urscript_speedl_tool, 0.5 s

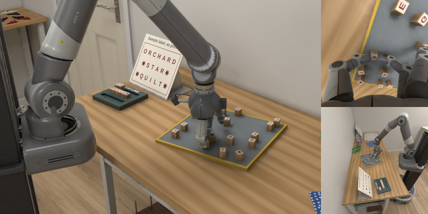R 103 711 1213, 1 100 4, 29 -4 96, 12, tips 0 -20 158, 30 116 164, 0 16 159, -30 118 162. Base. Camera 748, -2 44 90, 100 5 0

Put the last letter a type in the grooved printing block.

speedl(in_tool([0.007, 0.009, -0.070, 0.00, 0.00, -0.04]), a=5)
rq_move(255)
set_thumb([0.000, 0.003, 0.000])
set_index([0.000, -0.018, 0.012])
set_middle([0.000, 0.000, 0.000])
set_ring([0.000, -0.025, 0.017])
set_base([0.000, 0.000, 0.000])
